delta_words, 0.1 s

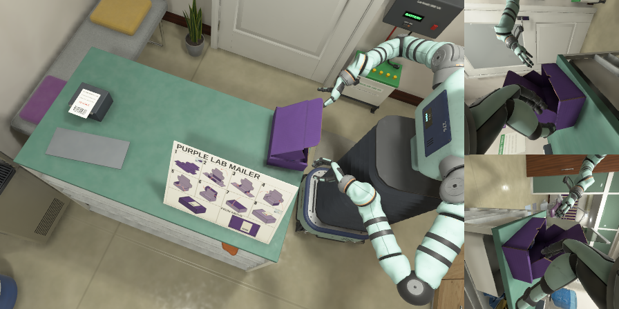R 435 1103 709, -71 70 11, -24 -10 -97, 81, tips 13 -11 103, 18 89 104, 3 89 105. L 394 1099 394, -73 67 15, -6 16 -99, 27, tips 12 -19 104, 18 -59 105, 3 -59 105. Base. Camera 2101, 7 92 38, 100 -8 0

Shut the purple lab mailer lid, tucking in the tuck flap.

R left 4 away 6 tipnear 1 ccw 1 tipright 3t500500500i500500500m500500500 L up 2 near 2 tipaway 2 ccw 1 tipright 2 open 1t500500500i500500500m500500500 B500500500
